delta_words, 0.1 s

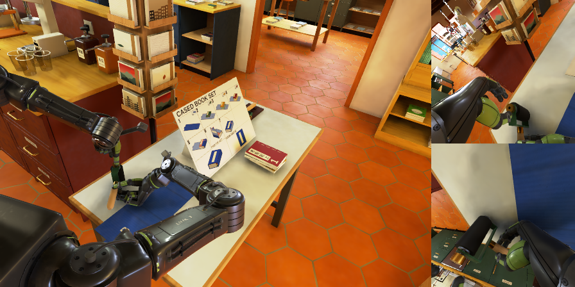R -290 728 654, -99 1 -11, 1 100 1, 14, tips 15 30 124, 24 59 125, 6 60 124, -10 43 56, -22 41 51. L -303 640 725, -2 100 5, 47 5 -88, 29, tips 15 -25 124, 24 -69 125, 7 -69 126, -10 -40 66, -21 -39 60. Base. Camera 778, 4 61 79, 100 -7 0

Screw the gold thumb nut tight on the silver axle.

R down 2 near 1 tipaway 0 close 14t502530487i497485493m499488493r500500500l501499501 L right 1 down 2 ccw 28 open 1t500500500i500501500m500500500r500500500l501500499 B500500500
